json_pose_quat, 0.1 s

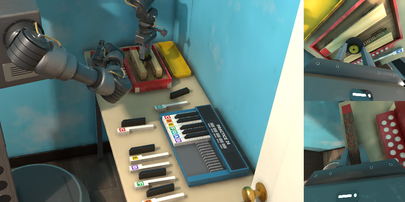R 423 200 30, 9 64 -76, 99 -14 0, 28. L 635 135 106, 0 0 -100, -83 -56 0, 44. Base. Camera -70 -1461 1223, 33 71 -62, 92 -40 4
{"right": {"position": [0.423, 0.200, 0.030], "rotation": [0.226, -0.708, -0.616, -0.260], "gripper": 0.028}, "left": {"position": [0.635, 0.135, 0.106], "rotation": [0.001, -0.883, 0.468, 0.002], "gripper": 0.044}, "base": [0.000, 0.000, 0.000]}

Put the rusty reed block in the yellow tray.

{"right": {"position": [0.423, 0.201, 0.030], "rotation": [0.226, -0.708, -0.616, -0.259], "gripper": 0.000}, "left": {"position": [0.631, 0.132, 0.143], "rotation": [-0.003, -0.879, 0.476, -0.001], "gripper": 0.060}}
